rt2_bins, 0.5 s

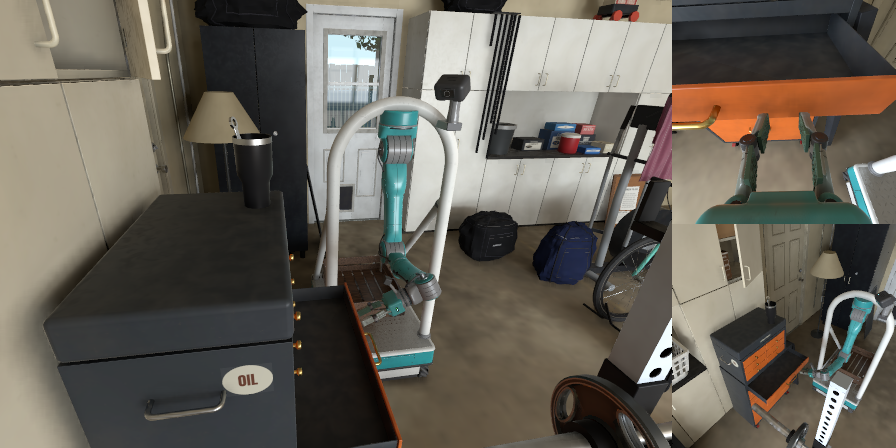R 772 -229 801, -1 -91 -42, -100 1 0, 38. Camera 1651 -492 1540, -90 17 -40, 17 98 2

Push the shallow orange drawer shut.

0 128 121 128 128 128 128 154
